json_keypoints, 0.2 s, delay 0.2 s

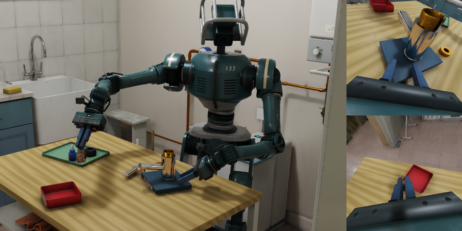R 701 -376 198, 73 -5 -69, -7 -100 0, 7. L 522 -44 36, 8 -84 -54, -100 -9 0, 40. Base. Camera 2095 343 753, -93 -25 -28, -27 96 2
{"right": {"points": [614.4, -369.9, 280.5, 702.3, -362.0, 198.1, 700.5, -389.3, 198.1]}, "left": {"points": [512.9, 56.5, 101.4, 491.9, -46.6, 36.2, 552.2, -41.1, 36.3]}, "base": [0.0, 0.0, 0.000]}

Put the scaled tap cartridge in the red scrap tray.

{"right": {"points": [652.7, -401.0, 219.1, 740.1, -413.3, 137.2, 734.9, -433.1, 137.2]}, "left": {"points": [511.6, 56.1, 85.3, 490.0, -44.0, 15.8, 550.3, -38.7, 15.7]}, "base": [0.1, 0.0, 0.000]}
